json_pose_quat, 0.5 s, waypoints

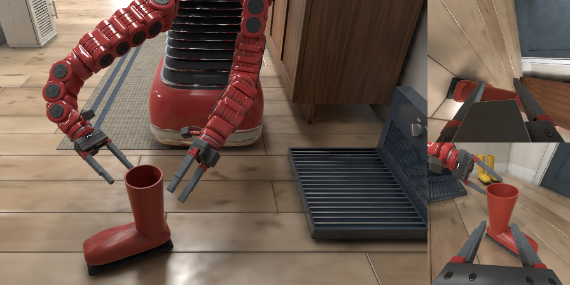R 646 -219 209, 53 71 -46, 80 -60 0, 57. L 732 -57 217, 69 -52 -51, 45 -25 86, 66. Camera 1367 29 797, -83 0 -56, 0 100 0
{"right": {"position": [0.646, -0.219, 0.209], "rotation": [0.235, -0.764, -0.383, -0.463], "gripper": 0.057}, "left": {"position": [0.732, -0.057, 0.217], "rotation": [0.449, 0.765, 0.414, 0.206], "gripper": 0.066}}

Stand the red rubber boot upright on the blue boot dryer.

{"right": {"position": [0.672, -0.190, 0.186], "rotation": [0.237, -0.760, -0.386, -0.467]}, "left": {"position": [0.761, -0.101, 0.175], "rotation": [0.447, 0.763, 0.418, 0.209]}}
